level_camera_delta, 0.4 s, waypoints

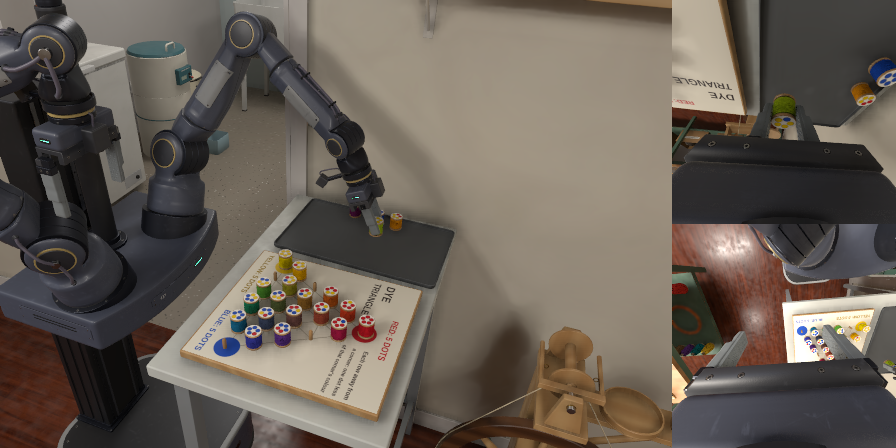R -368 420 717, 0 100 0, 35 0 94, 110. L 122 683 1045, 38 92 -11, 29 0 96, 32. Base. Camera 791, 2 55 84, 100 -4 0

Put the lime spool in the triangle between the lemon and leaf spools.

R500500500500500500500 L360500433501507500492 B500500500
